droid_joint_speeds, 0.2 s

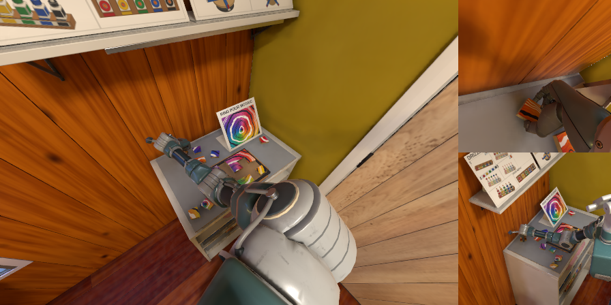R joints 39 12 -3 53 -22 -74 66, 662 -363 888, 1 -1 -100, 40 -92 2, 27, tips 15 17 125, 15 75 126, 6 44 73, -10 40 65, -21 39 59. Torso joints 839. Base. Head -53 49. Camera 102 -66 1557, 39 -52 -76, -80 -60 0

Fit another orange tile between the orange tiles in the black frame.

[-0.02, 0.01, 0.02, 0.19, 0.02, -0.15, -0.08, 0.89, 0.005, 0.011, -0.005, 0.003, -0.010, -0.004, 0.000, 0.000, 0.000, 0.000, 0.000, 0.000, 0.005, 0.000, -0.005, 0.000, 0.000, 0.000, 0.00, 0.00, 0.00]
